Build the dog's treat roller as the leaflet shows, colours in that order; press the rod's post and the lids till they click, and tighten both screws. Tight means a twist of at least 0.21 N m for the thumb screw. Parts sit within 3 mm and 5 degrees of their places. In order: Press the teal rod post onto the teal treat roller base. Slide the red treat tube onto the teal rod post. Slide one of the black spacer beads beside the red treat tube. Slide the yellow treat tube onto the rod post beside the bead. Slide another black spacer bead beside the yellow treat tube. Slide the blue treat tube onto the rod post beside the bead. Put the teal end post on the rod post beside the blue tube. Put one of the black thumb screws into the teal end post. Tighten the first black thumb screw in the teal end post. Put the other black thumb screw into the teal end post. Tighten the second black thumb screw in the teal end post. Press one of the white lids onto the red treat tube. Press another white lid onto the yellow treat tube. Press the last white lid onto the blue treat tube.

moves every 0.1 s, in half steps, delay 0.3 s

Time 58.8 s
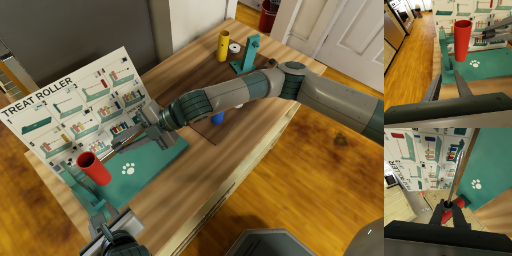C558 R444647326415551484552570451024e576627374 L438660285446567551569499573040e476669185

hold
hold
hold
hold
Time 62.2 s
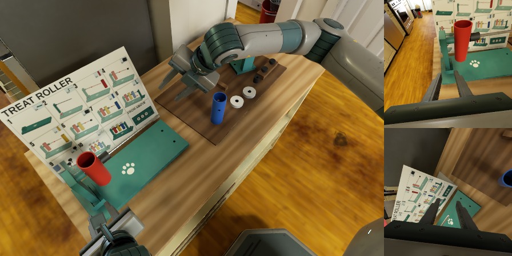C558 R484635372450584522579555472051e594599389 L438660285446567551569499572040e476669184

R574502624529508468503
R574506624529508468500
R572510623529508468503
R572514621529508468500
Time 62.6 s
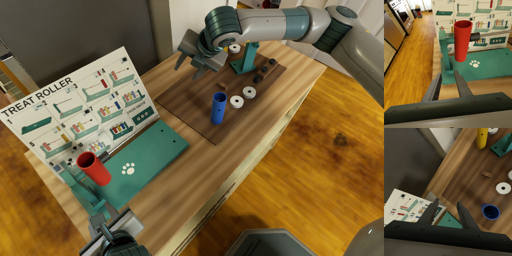C558 R496635395468586539587543477057e599592390 L438660285446567551569499572040e476668184

R572520621529508468503e506492501
R572524621529508468500
R571528619529508468503
R569530617529508468500
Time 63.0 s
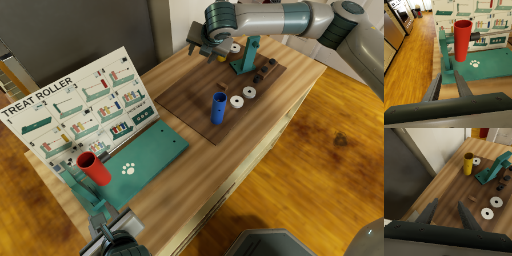C558 R509637417487583555594528479063e602590391 L438660285446567551569499572040e476669184

R569532615529508468503
R569532615529508470500
R559526599526506475500
R538516562517502483500
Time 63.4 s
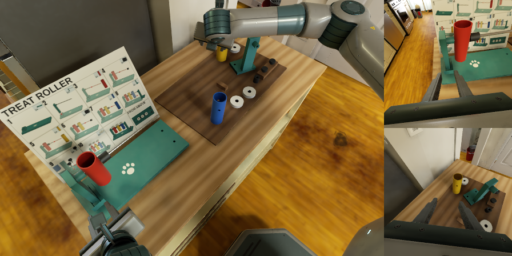C558 R521642439506573568597513478069e603590392 L438660285446567551569499572040e476669185

R517506525509500492500
hold
hold
hold
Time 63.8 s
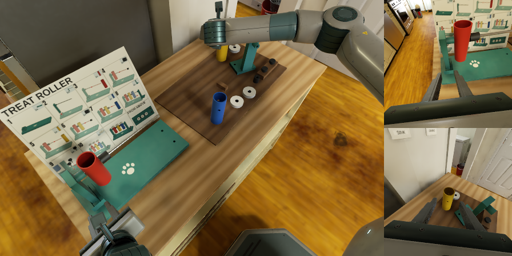C558 R532647457520560577597500475072e602594392 L438660285446567551569499572040e476669185

hold
R506514521500500500497
R512528542500500500494
R519538557
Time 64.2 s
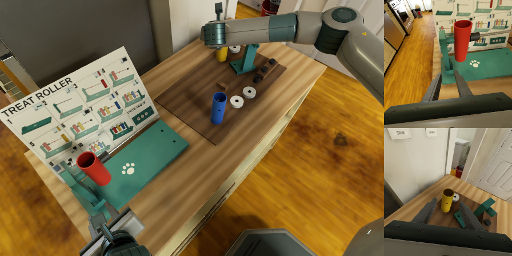C558 R532647458520559578597500475072e602595392 L438660285446567551569499572040e476669184

R520540561500500502496
R520540561
R517536558
R515530548
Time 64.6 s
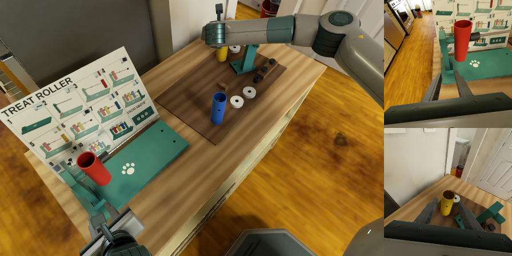C558 R534654467521559578597500475062e602598392 L438660285446567551569499572040e476669185

R511522535
R508512519
hold
hold
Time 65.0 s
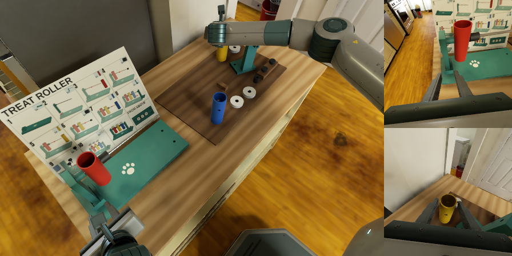C558 R537660476521559578597500474062e601602391 L438660285446567551569499572040e476669185

hold
R502498498502500500460
R502498498502500500460
R502498498500500500460
R502498498500500500490
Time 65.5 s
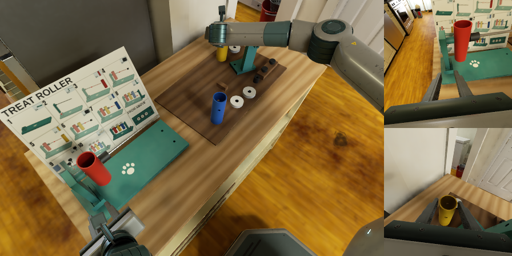C558 R537661477520559578597500475062e601603391 L438660285446567551569499572040e476669185

R502498498500500500490
R502498498500500500490
hold
hold
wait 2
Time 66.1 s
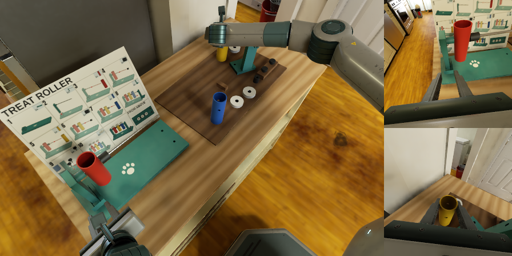C558 R537661477520559578597500475049e600603391 L438660285446567551569499572040e476669185

R502478500
R499456496500498500500
R493430487500492500500e515458505
R487426472500482500500
R476442458500470500500
R467470445500462500500
R462488440500456500500
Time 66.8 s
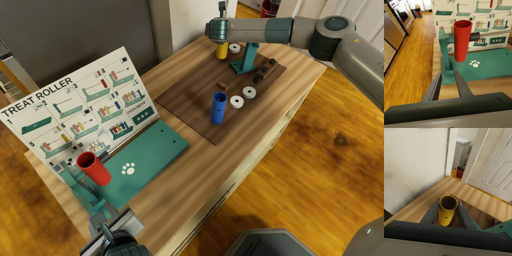C558 R537655477519559579597500476049e602600392 L438660285446567551569499572040e476669184

R460494438500454500500
R459494436498454500500
R459496432498454500500
R461494432498454500500e542494506
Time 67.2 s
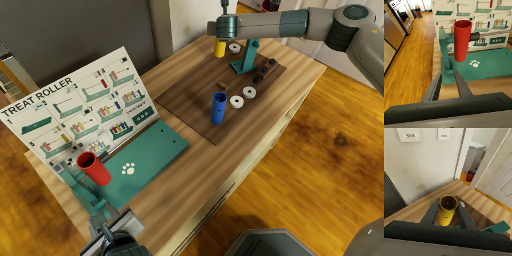C558 R530647467499558581600500501049e615594395 L438660285446567551569499572040e476669184

R461494432500454500500e540492505
R461494432500454500500e533496504
R460496430500454500500e535500504
R460496430498454500500e531498502
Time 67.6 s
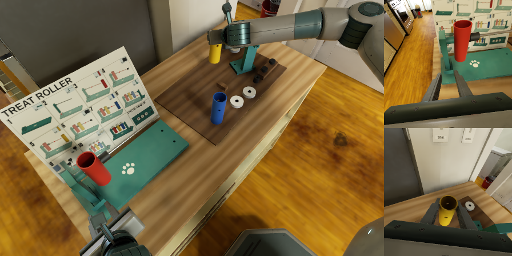C558 R523647455476559577596500529049e624593396 L438660285446567551569499572040e476669184

R462494430498454500500e527494501
R462494428500454500500
R462492428500454502500
R462492428500454502500
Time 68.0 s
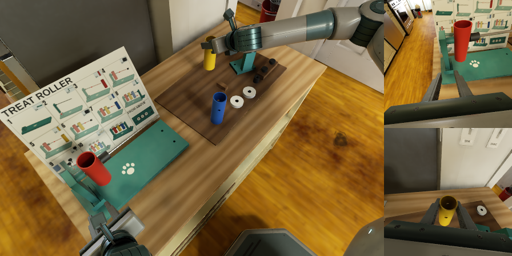C558 R516646445458559569586500552049e629592397 L438660285446567551569499572040e476668184

R464494427500454500500e512492500
R464494427500454500500e510490500
R464494425498454500500e504484499
R465494425498454500500e502488500
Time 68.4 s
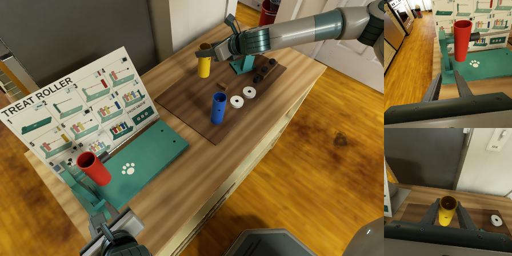C558 R509646432441559555568500574049e634592397 L438660285446567551569499572040e475669185

R467494425500454500500e496484499
R467494425500454500500e489478498
R467494425500454500500e479466496
R467494425498454500500
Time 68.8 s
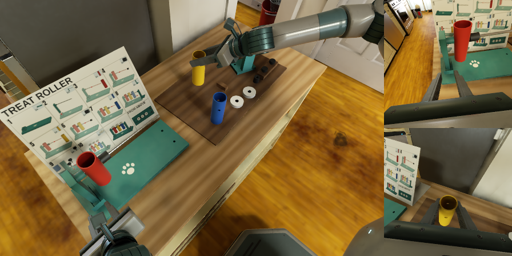C558 R502645419428559536544500590049e635589397 L438660285446567551569499572040e476669184

R469492424500456500500
R470492426500456500500
R469494424500456500500e470526502
R469494424500454502500
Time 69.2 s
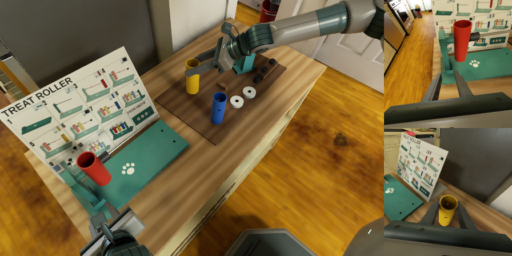C558 R495644404420559511514501599049e632583396 L438660285446567551569499572040e476669185

R473496422500454502500
R475492423500452502500
R475492421500452502500
R475492421498454502500
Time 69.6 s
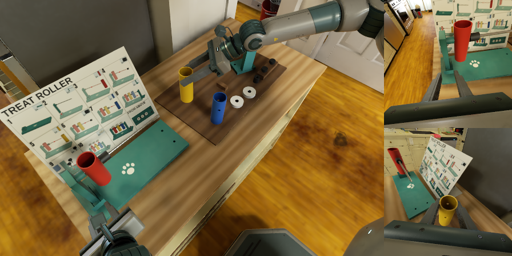C558 R490644391420559489487500599049e627589396 L438660285446567551569499572040e476669184

R475494421498454500500
R476494425500454500500
R476494425500454500500
R476494427500454502500
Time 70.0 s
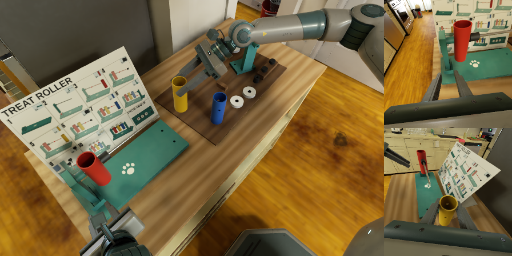C558 R486643379425559469462500593049e621596396 L438660285446567551569499572040e476669184

R479494431500458502500
R487494452500470502500
R495496474500486500500
hold
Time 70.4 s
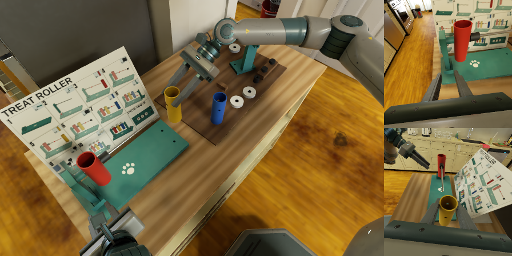C558 R481642366437559449438501578049e608602393 L438660285446567551569499572040e476669184

hold
hold
hold
R499498496
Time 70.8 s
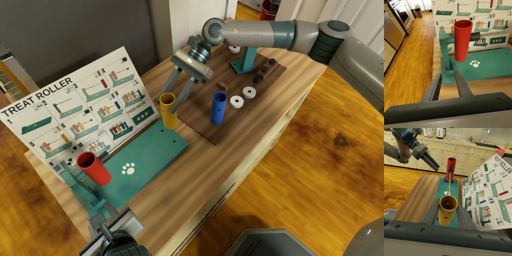C558 R479642360444559441428501569049e602604391 L438660285446567551569499572040e476669184

R497496493
R494494489
R494494489
R494494489
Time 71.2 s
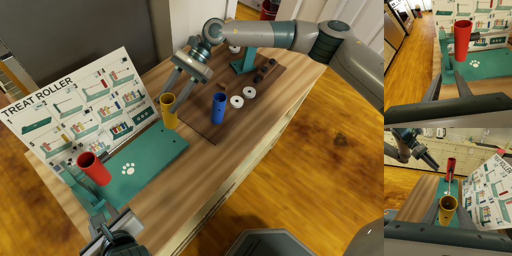C558 R478642360444559441428501569049e601603391 L438660285446567551569499572040e476669184

R494494489
R494494489
R494496489
R494498489
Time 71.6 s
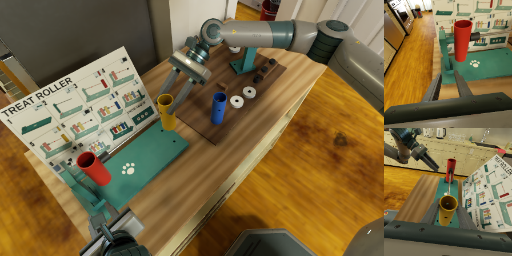C558 R477641358444559441428501569049e600603391 L438660285446567551569499572040e476669184

R494498489
R494498489
R494498489
R494496489
